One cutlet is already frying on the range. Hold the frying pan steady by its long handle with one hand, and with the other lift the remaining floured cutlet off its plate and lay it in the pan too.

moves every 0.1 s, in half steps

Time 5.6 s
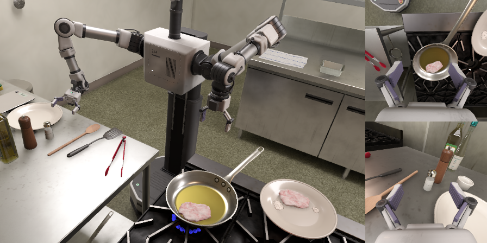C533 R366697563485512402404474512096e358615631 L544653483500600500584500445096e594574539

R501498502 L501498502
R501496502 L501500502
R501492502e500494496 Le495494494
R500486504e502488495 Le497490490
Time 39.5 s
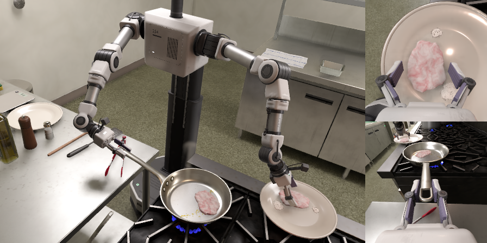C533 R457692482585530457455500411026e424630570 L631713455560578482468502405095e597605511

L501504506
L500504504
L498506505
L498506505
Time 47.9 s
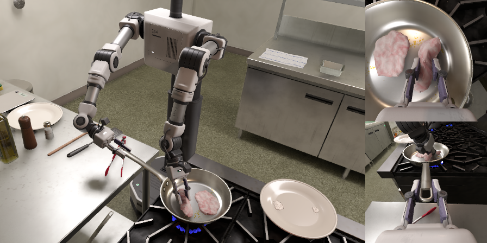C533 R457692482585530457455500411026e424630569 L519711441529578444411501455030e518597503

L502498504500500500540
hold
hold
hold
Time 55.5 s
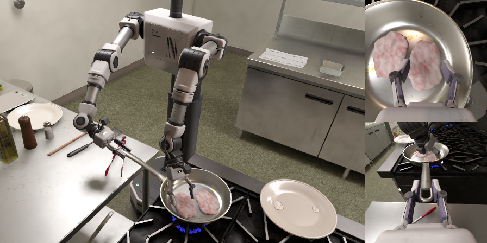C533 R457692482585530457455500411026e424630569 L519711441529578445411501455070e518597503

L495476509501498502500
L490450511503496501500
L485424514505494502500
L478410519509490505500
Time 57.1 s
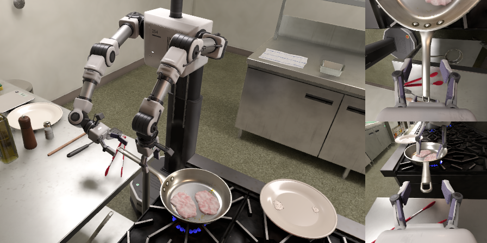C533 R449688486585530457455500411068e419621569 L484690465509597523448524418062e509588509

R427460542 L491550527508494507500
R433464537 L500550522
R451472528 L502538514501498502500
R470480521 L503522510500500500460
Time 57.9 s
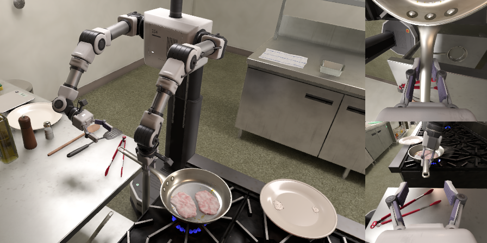C533 R433680494585530457455501411078e410610572 L483702470505596527450526418023e508596508

hold
hold
hold
R502498504
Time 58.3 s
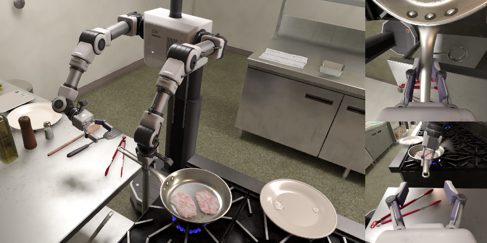C533 R433680494585530458455501411078e410610572 L483702470505596527450526418023e508596507

hold
R501498502
hold
hold
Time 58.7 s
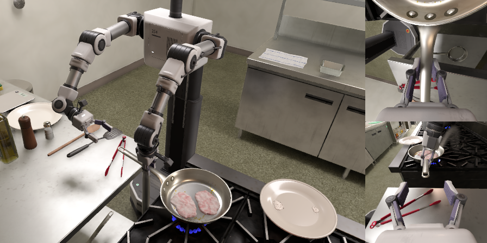C533 R433680494585530458455501411078e410611572 L484702470505596528449526418023e508596507

hold
hold
hold
hold
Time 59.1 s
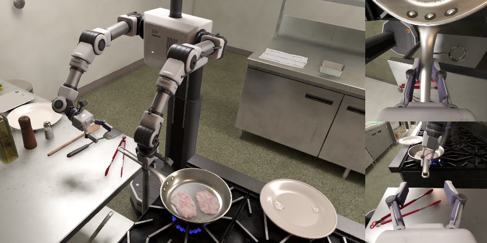C533 R433680494585530458455501411078e410611572 L484702470505596528449526418023e508596507

hold
hold
L505498511498504501500
L510498520498510501500
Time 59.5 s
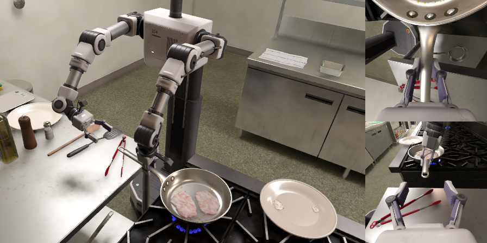C533 R433680494585530458455501411078e410611572 L484702470505596528448526419023e508595508

L516498528498516501500
L522498532498520501500
L530496539499524498500
L537496544499528498500
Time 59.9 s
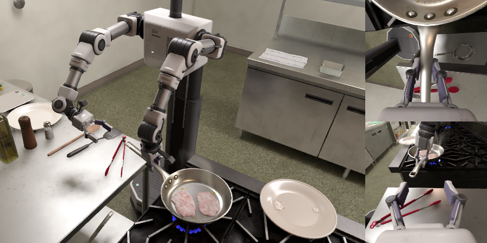C533 R433680494586530458455501411078e410611572 L489702477509596526437525427024e509589509

L540496545500534500500
L547496546502536499500
L552496544502538499500
L553496541500540500500
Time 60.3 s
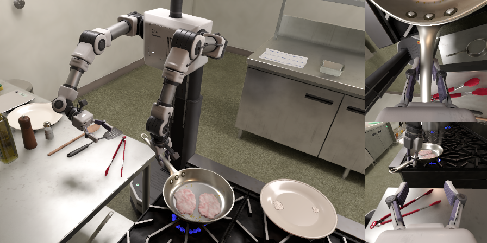C533 R433680494586530458455501410078e410611572 L499702486515596523421526444024e512582510

R502498504 L555494536500540500500
L558494532500542500500
L562494528498542501500
R500498504 L562496523498542501500
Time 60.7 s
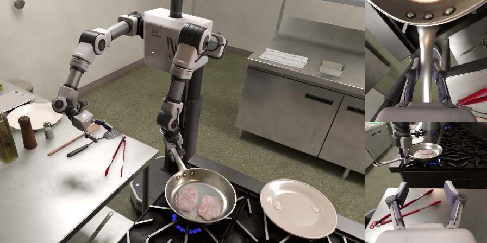C533 R433680494586530458455501411078e410611572 L512702493521596518409526467024e518577509

L562496519500540500500
L565496515500542500500
L568494512500542500500
L568494507500542500500
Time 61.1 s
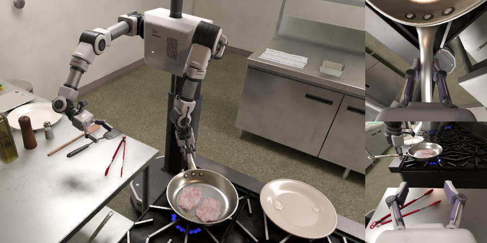C533 R433680494585530458455501411078e410611572 L526702496525596511404526493024e530574507

L568496503501542502500
L568496498501542502500
L566496495500542500500
L568496489500542500500
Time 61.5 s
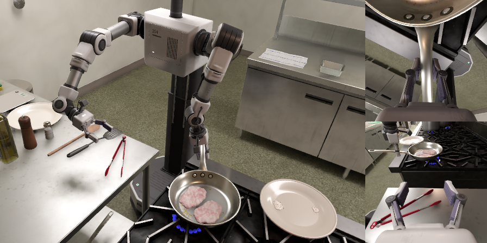C533 R434680494585530458455501411078e410611572 L541702496527596504405526519025e549575505

L568496485500542500500
L565496482500540500500
L564496476502542499500
L562496472502542499500
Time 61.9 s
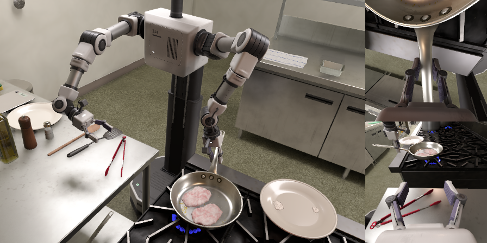C533 R434680494585530458455501411078e410611572 L555702491527596497414525544025e572578506

L560496469500542500500
L558496468500540500500
L553496468502536499500
L545496469502534499500
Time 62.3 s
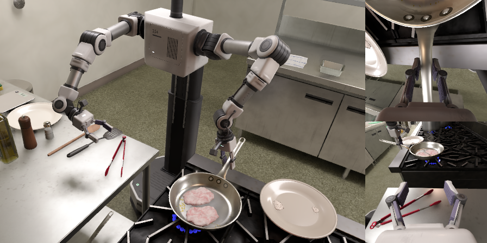C533 R434680494585530458455501411078e410611572 L567702484525596490429525565025e593585512

L535496472502530499500
L527496478501524497500
L517494485501516497500
L510494493500512500500
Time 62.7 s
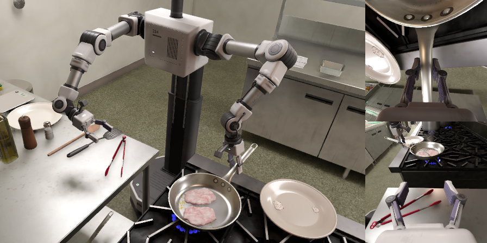C533 R434680494585530458455501411078e410611572 L573702478524596486439526575025e601589516

L507496497501510502500
L505496497503510501500
L505496497
L506496499502508499500
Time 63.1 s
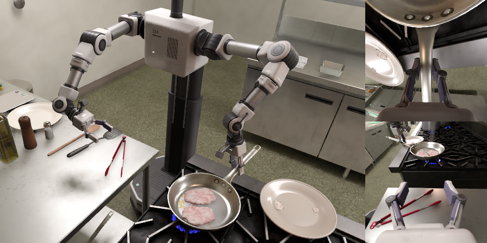C533 R434680494585530458455501411078e410611572 L574702477523596484442526577024e603590517

hold
L502496504
L500496504504504500500
hold
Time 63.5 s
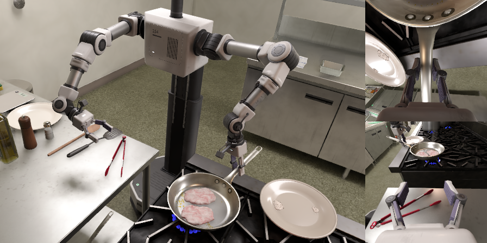C533 R434680494585530458455501411078e410611572 L575702476523596483443527578024e604591518

hold
hold
hold
hold
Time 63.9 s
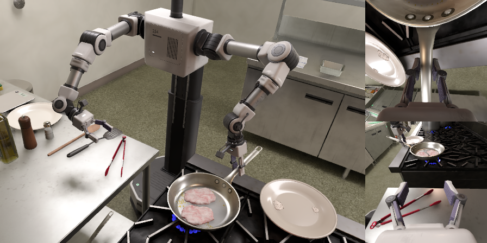C533 R434680494585530458455501411078e410611572 L575702476523596483443527578024e604591518

hold
hold
hold
L501496506504504500533
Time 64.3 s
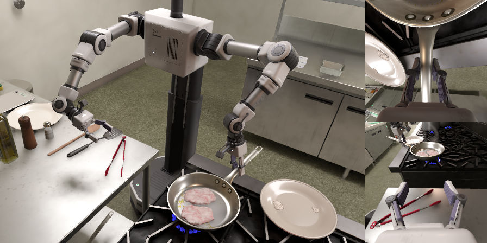C533 R434680494585530458455501411078e410611572 L575702476523596483443527578024e604591518

hold
hold
hold
L500494504500500500505
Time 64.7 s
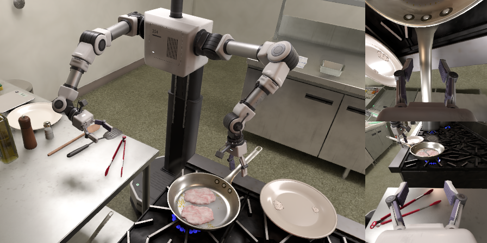C533 R433680494585530457455501411078e410611572 L575702476523596485444526579057e604591518

L496478506
L495460509502500499507
L493446512
L490438511502500499505
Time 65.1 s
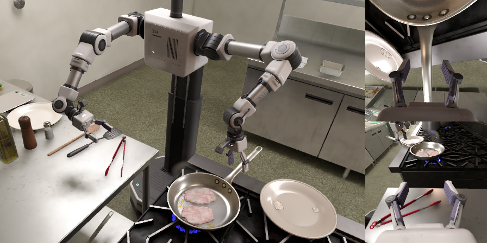C533 R434680494586530458455501410078e410611572 L573695477523596485444525579069e609591522

L490440511
L493448512
L495460509
L499472507
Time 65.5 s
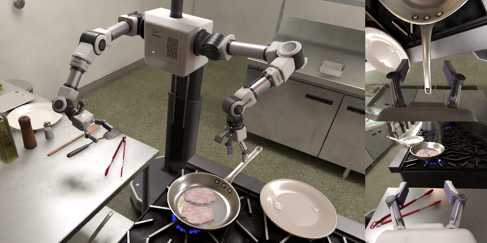C533 R433680494585530458455501411078e410611572 L571684478523596486445525579075e615593527

hold
L503494505499500498503
hold
hold
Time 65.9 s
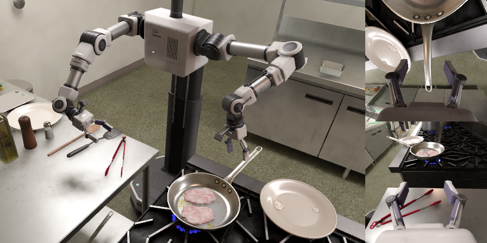C533 R433680494585530458455501411078e410611572 L571683479524596485445526579078e615593527

hold
hold
hold
hold
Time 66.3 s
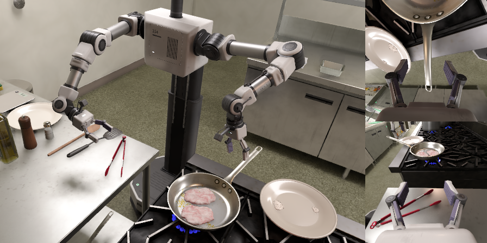C533 R433680494585530458455501411078e410611572 L571683479524596485445526579078e615593527

hold
hold
hold
hold
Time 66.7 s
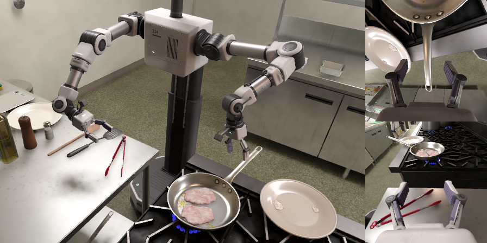C533 R433680494585530458455501411078e410611572 L571683479524596486445526579078e615593527

hold
hold
hold
hold
